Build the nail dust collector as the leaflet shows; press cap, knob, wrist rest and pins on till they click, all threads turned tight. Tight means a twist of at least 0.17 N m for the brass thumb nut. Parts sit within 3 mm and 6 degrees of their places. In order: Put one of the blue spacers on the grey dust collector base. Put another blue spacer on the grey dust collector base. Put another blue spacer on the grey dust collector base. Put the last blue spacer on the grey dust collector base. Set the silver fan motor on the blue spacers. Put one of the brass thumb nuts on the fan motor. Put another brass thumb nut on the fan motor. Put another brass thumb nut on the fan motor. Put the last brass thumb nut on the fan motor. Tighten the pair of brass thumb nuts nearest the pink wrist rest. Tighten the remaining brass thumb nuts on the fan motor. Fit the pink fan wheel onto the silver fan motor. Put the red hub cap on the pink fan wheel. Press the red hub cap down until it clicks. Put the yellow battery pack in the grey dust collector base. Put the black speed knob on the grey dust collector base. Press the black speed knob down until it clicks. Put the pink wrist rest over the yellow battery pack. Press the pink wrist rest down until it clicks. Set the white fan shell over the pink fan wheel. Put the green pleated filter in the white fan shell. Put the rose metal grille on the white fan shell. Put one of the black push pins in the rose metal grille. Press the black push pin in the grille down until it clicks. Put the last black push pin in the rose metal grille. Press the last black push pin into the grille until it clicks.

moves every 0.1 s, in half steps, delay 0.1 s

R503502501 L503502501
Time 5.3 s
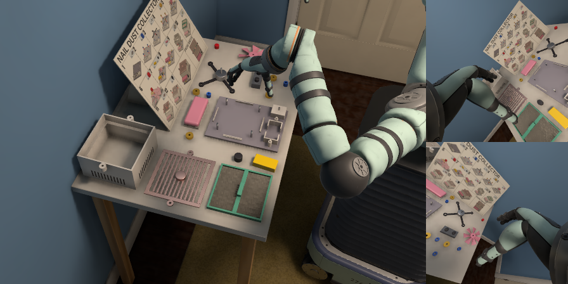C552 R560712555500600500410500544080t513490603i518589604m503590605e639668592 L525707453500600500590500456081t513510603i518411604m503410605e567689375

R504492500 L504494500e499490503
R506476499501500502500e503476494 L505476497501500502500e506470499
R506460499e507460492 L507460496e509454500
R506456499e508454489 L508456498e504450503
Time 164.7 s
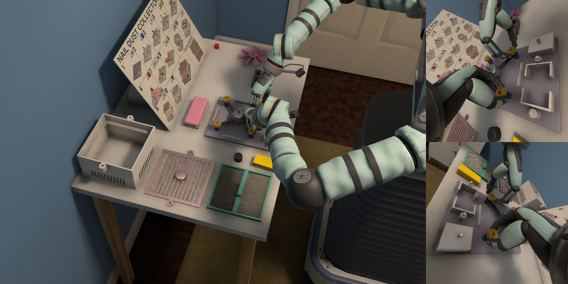C552 R539780505501600501426501433016t511525604i520554605m506554605e606717571 L532780479500600499555499416017t512475604i520445605m505446605e555722388

R502500499499598503500 L502502499502598499500
R502500499501600502500 L502502499500600500500
R500502500503604501500 L504502498500606500500
R500500500503592501500t503510498i499494499m500496499 L504500498502594499500t501491498i499506499m500505499
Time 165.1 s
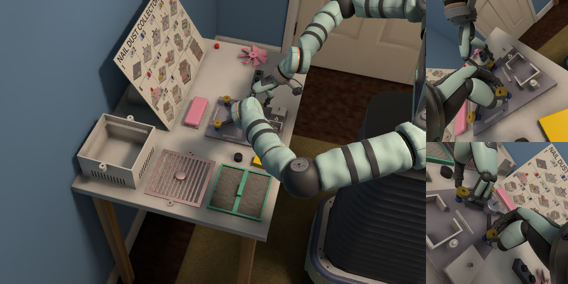C552 R539780505500600499401501512016t512525604i520554605m505553605e606727566 L532780478499600498473498404016t513475604i521445605m505446605e553717392

R502500499503554501500t500502500i500499500m500499500 L504500500502556499500t500499500i500501500m500501500
R502500499503502501500t500500499i500501500m500501500 L504502500500502500500t500501500i500499500m500499500
R502502499502444499500t500500499i500502500m500502500 L502502499498442501500t500501500i500498500
R502502499502408499500t500499500i500503500m500503500 L500502500498404501500t500501500i500497500m500498500
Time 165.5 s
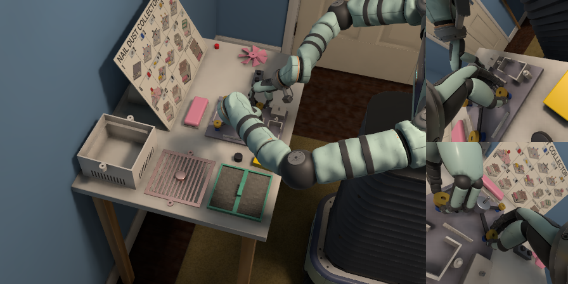C552 R539779505500600499406500534019t511522604i521555606m505554605e604733559 L532780479500600499451499413020t512477605i521445605m505445605e553720399

R500500500502402499500t500498500i500503500m500503500 L503502501501398502500t501502500i500497500m500498500
R501500502500406500500t501496500i500505500m500505500e507448542 L504500500503404501500t501503499i500497499m500497499e500480466
R501502502499406498500t501496500m500504500 L504500500502406499500t500503500i500498500m500497499e514530476
R501502502499404498500t501498500 L503500501503404501500e524560489
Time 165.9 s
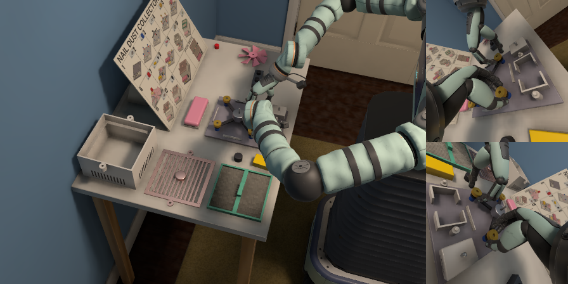C552 R540780505501600501407501463026t512520604i521559606m505559605e607724569 L532780478500600498523498403025t513479604i521441605m505442605e553715389

R501500502498404501500 L498500501504400503500t500502500
R498498501498404501500 L500500500501400502500i499500500
R498500501498400501500 L503500501500398500500m500500501
R502500499499394498500 L503500501499392503500
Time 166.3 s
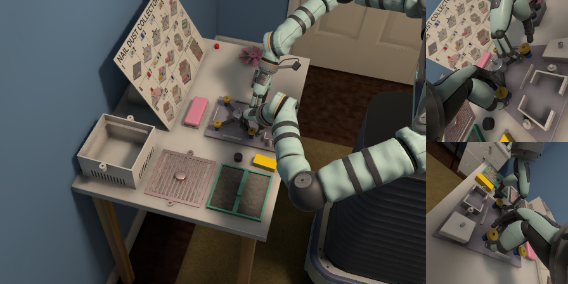C552 R539780505500600501455501410029t512518604i521561606m505560605e604716570 L532780478501600500583499444028t512481604i520440605m505440605e557728390

R503500496497404499500t500504500i499494499m501497500 L502502499499402503500t500496500i500504500m500503500
R503498496498446501500t500506500i499493499m501495500 L503500501499446503500m500505500
L504502500498486501500t500496500i500505500m500505500
Rt500505500i500496500m500495500 Lt500501500i500505500m500505500
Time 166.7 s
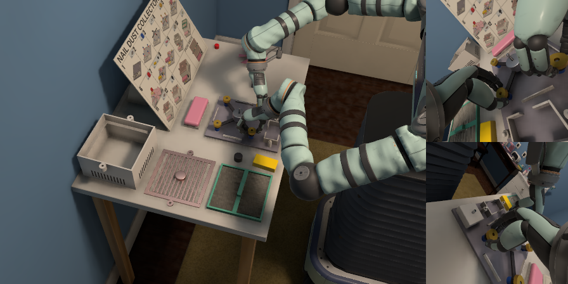C552 R539779505500600499507499400024t512521604i520556605m506558605e598720560 L531780479500600500600500495024t512480604i520443605m505443605e560736402

R502502499500502500500t500499500i500501500m500495500 Li500505500m500505500
Rm500495500 Lt500499500i500501500m500501500
Rt501506498i500498499m500498499 L502502499t501492499i499503499m500503499
Rt501512497i499495499m499497498 Lt501486497i499505498m500505497
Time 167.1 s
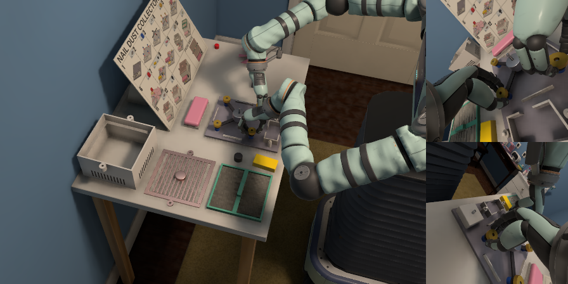C552 R539779505500600499507499400021t512521605i520556605m506554606e598720560 L532780479500600500600500496021t512479604i520446606m505446606e560736402

R503500501502514499500t501509498i500496499m499498498 L502500499500514500500t502484495i499508497m500507496
R502500499502556499500t501509498m499497498 L503500501500556500500
R500502500503592501500t501510498i500496499m500495498 L503500501500592500500t501485495i499508497m500508497e479452436
R503502501501600502500t501511497i499495499 L503500501500602500500t501485496i498508498
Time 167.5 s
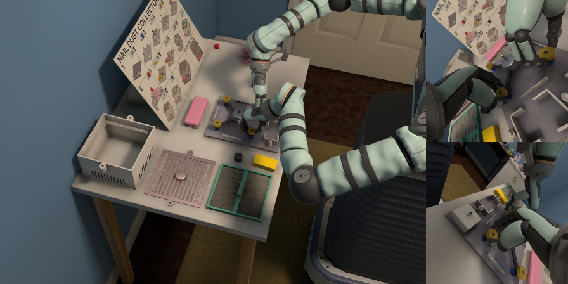C552 R539779505501600501488501401018t512524604i520554605m505555605e600719564 L532780479501600499597499477017t513476604i520447605m505447605e559734398

R504502500498598501500t501513496i498494498m500494498e517470532 L503500501502602499500
R504502498497596499500t502514496i498493498m500493498e519510515 L504500500502602499500
R504502498500598500500t502515495 L504500500502602499500
R502500499501602502500 L502500499502600499500
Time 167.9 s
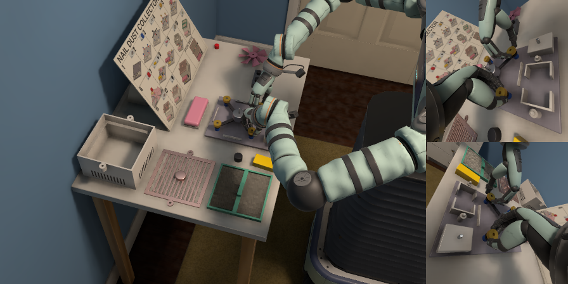C552 R540780505502600500419502442017t511524604i520554605m505555605e605716571 L532780479500600499545499411017t513476604i520446605m505446605e556723387

R500500500499602503500i499493498m500492497 L502500499502600499500e490488524
R500500500501604502500 L502500499500604500500
R500500500503608501500 L502500499500608500500
R500500500503586501500t502507498i499496499m500496498 L502500499502588499500t500493498i499504499m500504499
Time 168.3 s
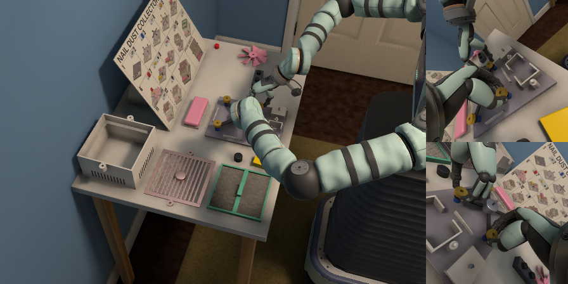C552 R540780505501600499401501516017t511524604i520554605m506555605e605726566 L532780479499600499470499405017t513476604i520446605m505447605e554720392

R500500500503544501500t500501500i499500500m500501500 L503500501502546499500t500501500i500501500m500501500
R500500500502490499500t500499500i500502500 L503500501500488500500i500499500m500499500
R501500502502434499500i500503500m500502500 L502500499498430501500t500501500i500498500m500498500
R503502501502404499500t500499500i500503500m500503500 L502500499498402501500t500501500i500497500m500497500
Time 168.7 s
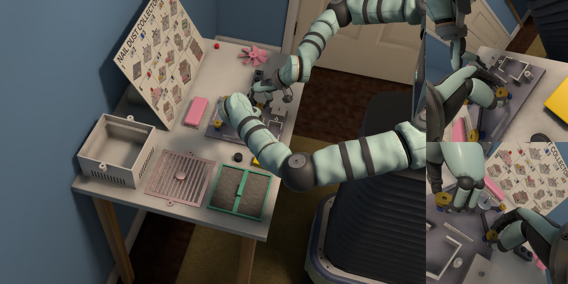C552 R539779505500600499405501531021t511522604i520555605m506555605e602731559 L532780479500600499456499410020t513478604i520445606m505445606e553722399

R501502502500400500500t500499499i500503500m500504500e517450552 L502502499501400502500t500503500i500498500m500497500
R501502502500402500500t500498499 L503502501503404501500t500504500i500497500m500496500e502484470
R501502502500404500500t500498500i500502500m500502500 L505502502502406499500t500502500i500497500e513524482
R501500502499406498500t501498500 L503500501502404499500t500501500
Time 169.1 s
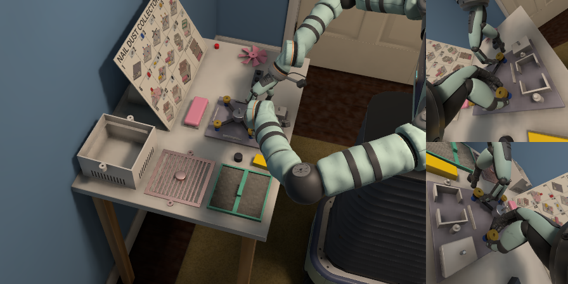C552 R540780505501600500406501467025t511521604i520558605m506559605e606721570 L532780479500600499520499402025t513480604i520442606m505442605e554717388

R499500503499406498500t501499501i500502501 L499500498501404502500
R498498501498406501500 L499500498501404502500
R500498500498404501500 L500502500499400503500
R502500499500396500500 L500502500498394501500
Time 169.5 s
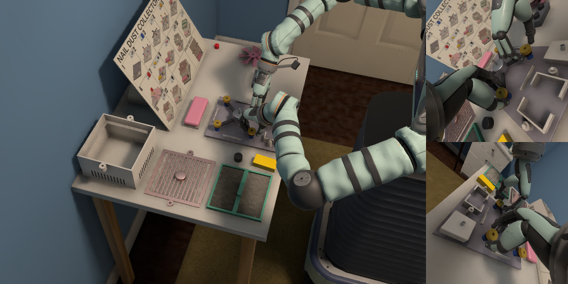C552 R539780505501600501458501409028t512519604i520560606m506560605e603715570 L532780479501600500585499447028t513481604i520440606m505440606e557727390

R504502498497408499500t501504500i500495500m500496500 L502500499498408501500t500495500i500506500m500505500
R503500496497452499500t501505500i500494500m500495500 L502502499499452503500
Rt501505500i500494500 Li500507500m500506500
Rt500504500i500493499m500495500 Lt499500500i500507500m500506500
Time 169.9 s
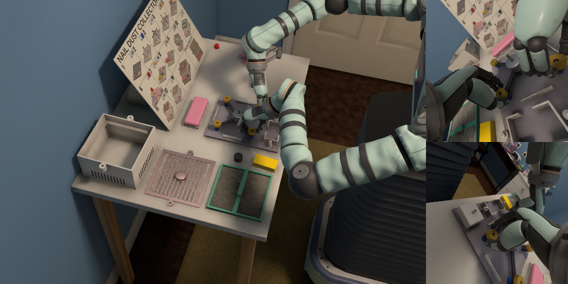C552 R539780505500600500508500400023t512522604i520557606m506557605e597720560 L531779479501600501600500495023t513479605i520444606m505444606e560735402

Rt500499500i500498499m500495500 Li500507500m500506500
Rt501503499i500497499m500499500 L502502499t500497499i500503499m500501499
Rt501510497i499495498m499498498 Lt500490498i499504498m500503498
R503502501501518502500t502516495i499492498m499495497 L504502500497518499500t501483496i498506497m500505497
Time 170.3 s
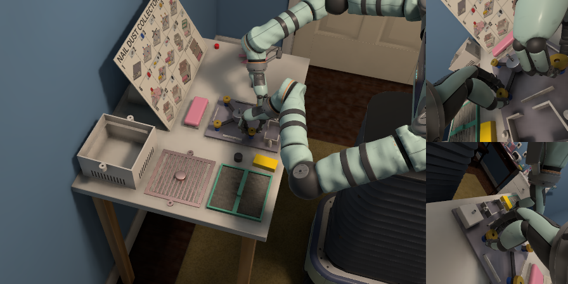C552 R539779505501600500508500400019t513522605i520554605m506554606e597719560 L531779479500600500600500496019t513480605i521449606m505447606e560735402

R501502502501560502500t502517495i498491497m499494497 L504502500497560499500t501482495i498508497m500507497
R501502502501592502500m500494498e530468552 L504502500499592498500i498509497m500508497
R503500501500596500500t502514496i498490497 L504502498500598500500
R503500501498592501500e511460528 L504502498500594500500m500509496
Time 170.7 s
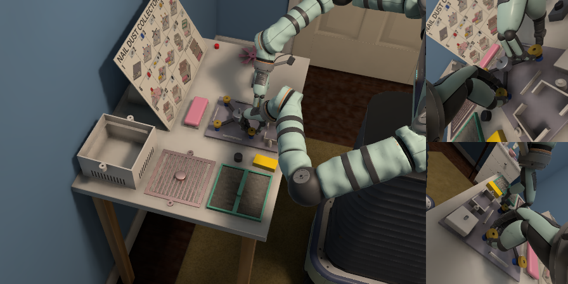C552 R539780505500600501469501405016t512525604i520554605m505554604e602716567 L532780479500600499591499458016t513477604i520448606m505447605e558730395

R504502498498590501500e518506516 L504502498502592499500i499510497
R505502497498590501500e525556505 L505502497501592497500
R504502498500594500500 L503502496500596500500
R500500500501598502500 L501502497502598499500
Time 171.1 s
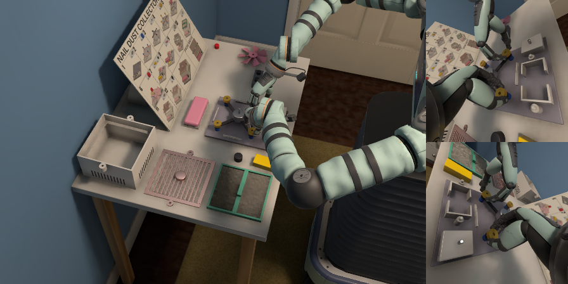C552 R540780505501600500411501454016t511525604i521554605m505554605e606717571 L532780479500600498533498406016t513476604i521449606m506447605e555721387

R500500500501602502500t504514495 L501502497502600499500
R500500500501606502500 L501500497500606500500
R500500500503596501500t502510497i499493498m500496498 L501500497502598499500t501490497i498506498m499506498
R500500500503558501500t500503500i500499500m500499500 L502500499502560499500t500498500i500501500m500502500
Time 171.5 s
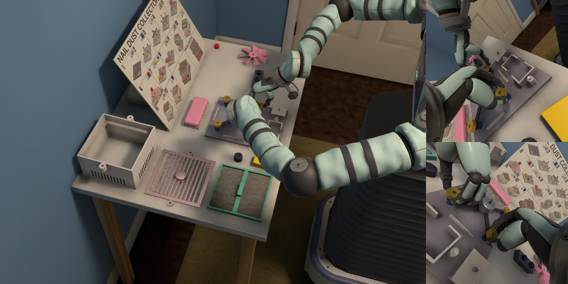C552 R540780505501600499404501529016t512524604i521554605m505553605e604728563 L532780479498600499458499409016t513476604i521449606m506447605e553720394

R502500499503508501500t499500500i500501500m500501500 L502500499500508500500t500501500i500499500m500499500
R502500499503448501500t500499500i500503500m500502500 L500502500497448499500t499501500i500499500m500498500
R500502500500408500500i500503500m500503500 L500502500498406501500t500502500i500498500
R502502499500400500500t500499500i500503500m500503500 L500500500501398502500t500502500i500498500m500498500
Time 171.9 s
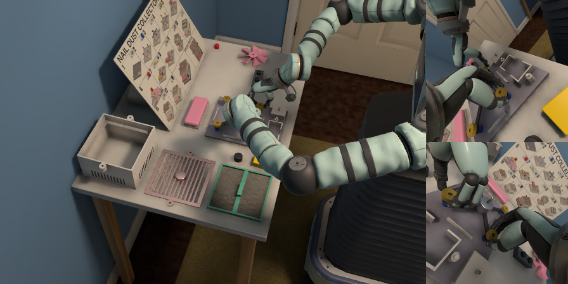C552 R539780505501600500404500528020t511522604i521555605m505554605e603730561 L532780479499600499459499409020t513478604i521447606m506445606e553720396

R502500499500402500500t500497500i500504500m500504500 L502500499502402499500t500504500i499493499m500496499
R502502499500402500500i500503500e500442530 L504502500502406499500t500502500i499493499e510516481
R502502499497402499500 L503502501503404501500
R501498502497402499500t501499500i499501500m500501500 L500500500501400502500i499499500
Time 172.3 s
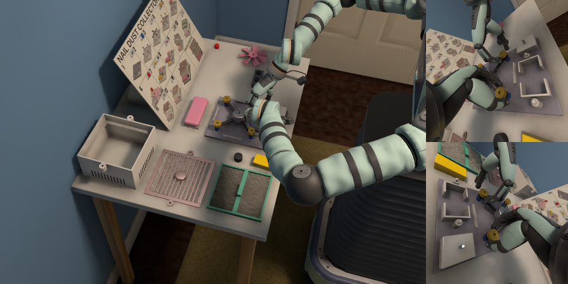C552 R540780505501600502415502447027t511520604i521559605m505559605e606720571 L532780478500600498540498408028t513481604i521440605m506440605e554718387

R498498501498402501500 L500500500501400502500t499501500
R497498499498400501500m500501500 L500500500501398502500
R502500499497396499500t501499500 L500502500498392501500
R504500498497404499500t501504500i500496500m500497500 L500502500498404501500t500496500i500504500m500503500
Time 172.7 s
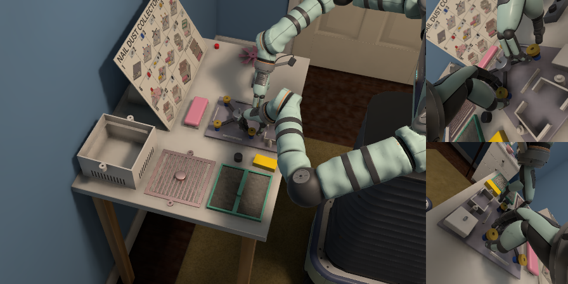C552 R539780505500600501474501403028t512519604i520560605m505560605e602717568 L532780479501600500593499462029t513481604i520440605m506440605e557728393

R501498497498446501500i500495500 L502500499499448503500t500495500i500505500m500504500
Ri500495500m500496500 Li500505500m500504500
R504500498t500504501i500494500m500496501 Lt500501500i500505500m500504500
R504502498500502500500t500501501i500499500m500496501 Lt500501500i500505500m500504500
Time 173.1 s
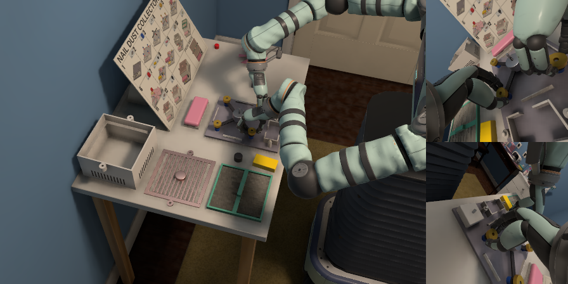C552 R539779505500600500508500400021t513522604i520556606m505557605e597720561 L532780479500600500600500495023t513479605i520444605m506443605e559734402

Rt500499500m500496500 Lm500504500
Rt500505498i500497499m500498499 Li500500499m500504500
Rt501512497i499493499m500496498 Lt500497500i500503499m499500500
R503500501500502500500t501514496i499492498 L503502501500502500500t501491498i499506498m499502499
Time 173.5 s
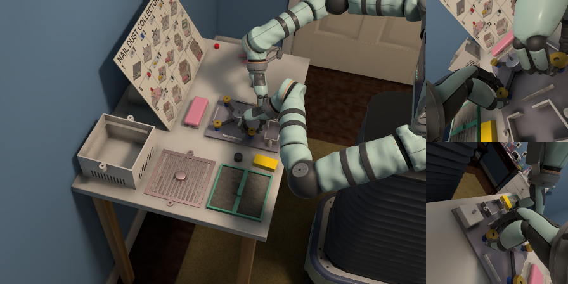C552 R539780505500600500507500400020t513522605i520555606m505554606e598720561 L532780478500600500600500495021t513480605i520446606m506447605e559734402

R501500502502534499500m500495498 L503502501500534500500t501487497i499508498m499504498
R501502502502578499500 L503502501500578500500m500505498
R501500502503598501500t501513496m499493497 L504502500500596500500i499508498e486454437
R501500502501596502500t501514496i498491497m499492497 L504502500500596500500t501487497i499509498m500505498
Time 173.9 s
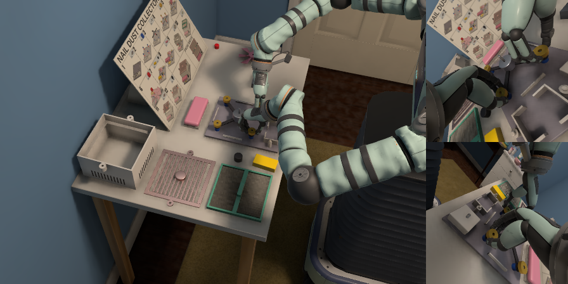C552 R539780505501600501479501402017t513524604i521554606m506555605e601718566 L532780479500600499594499467017t513477604i520447605m505447605e558731396

R503502501498592501500t501516495i498490497e515484524 L503502501502594499500t501486496i498511497m500507497
R504502498498592501500m500492497e525540509 L504502498501594497500
R502500499498596501500e524566494 L504502498499596498500t502486496
R501500502499600503500 L501502497500596500500
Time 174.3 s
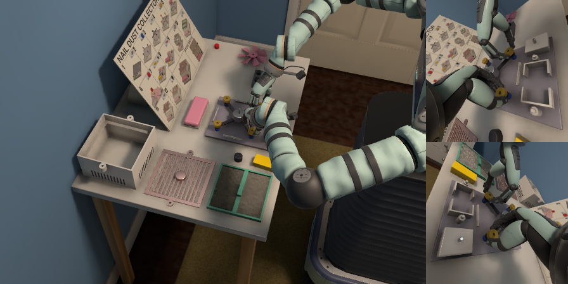C552 R540780505502600501420502440016t512525604i520553605m505555605e606717571 L532780479500600499549499413017t512476604i521447606m505447605e555721388

R501500502501602502500 L499502498502598499500
R500500500503604501500 L499502498502602499500
R500500500503606501500t502514496i498492497m500493497 L502500499502604499500t500488496i498510497m500505498
R500500500501574502500t501506499i499497499m500497499 L502500499502574499500t500495499i499504499m500502499
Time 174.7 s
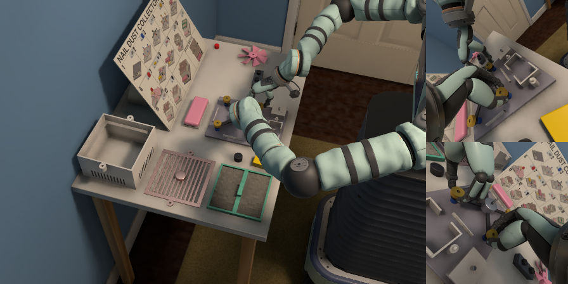C552 R539780505501600499401501512017t512524604i521553606m505554605e605729564 L532780479499600499477499403017t514476604i520446606m505448604e553718393

R503500501501530502500t500501500i500501500m500501500 L502500499499532498500t499500500i500499500m500499500
R503500501501472502500t500500499i500502500m500502500 L502502499497472499500t499501500
R502500499500420500500t500499499i500502500m500502500e514458556 L502502499498418501500t499502500i500499500m500498500
R502500499500400500500t500499499i500503500m500503500 L502502499498400501500t500502500i500498500m500498500
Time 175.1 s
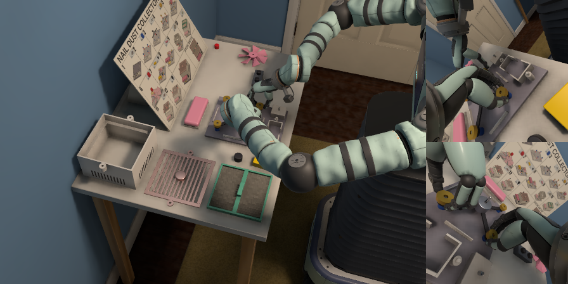C552 R539780505501600500404501527020t513522605i521554605m505556605e604733559 L532780479499600499463499407020t513478604i521445606m505446605e553720397

R501500502500402500500t499497500i500505500m500505500 L503500501500406500500t500505500i500495500m500496500
R503502501500404500500t500496500i500505500m500503500 L505500502502410499500t500503500i499494499m500495500e509508475
R503502501497404499500t500497500m500502500 L505502502503408501500i499496499e524562482
R502500499497402499500t500499500 L500502500501402502500i500499499m500498500
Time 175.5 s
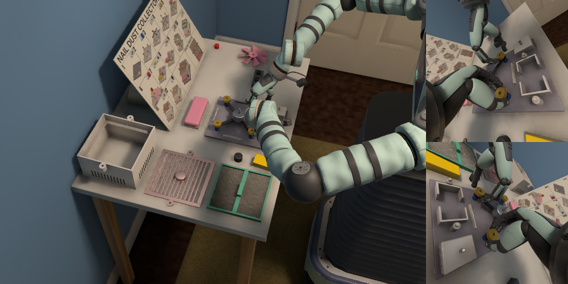C552 R540780505501600501407501464027t512520604i521559605m505560605e607723570 L532780479500600498525498403027t513481604i520441606m505442605e553716388

R498498501498402501500 L498500496501400502500
R497496499498402501500 L499500498501400502500i500501500
R499498498498398501500 L500502500499396503500
R502500499497392499500i499498500m500499500 L500502500498392501500t500499500
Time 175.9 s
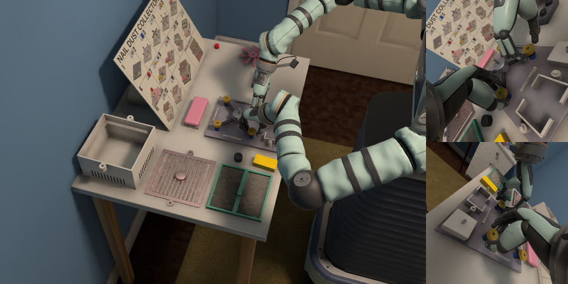C552 R539780506501600502464502407029t512518604i521560605m506560605e603717569 L532780479501600500589499454029t513482604i520440605m505440605e557729392

R504500498496424500500t500504500i499494500m500495500 L502500499498424501500t500495500i500505500m500504500
hold
Rt500504500i500494500m500495500 Li500505500m500504500
Rt500503500i500499500m500495500 Lt500501500i500505500m500504500
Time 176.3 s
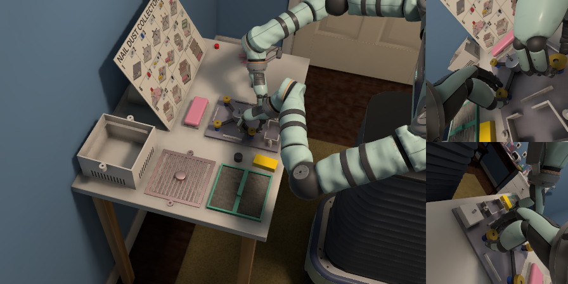C552 R539780505500600499508499400022t513522604i520556606m505556605e598721561 L532780479501600500600499496023t513479605i520444605m505443605e560736402

Rt500503500m500499500 Li500505500m500504500
Ri500497499m500498499 Li500505500m500504500
Rt501508498i499493498m500496498 Lt500499500i500501500m501500500
Lt500493499i499502499m500501499
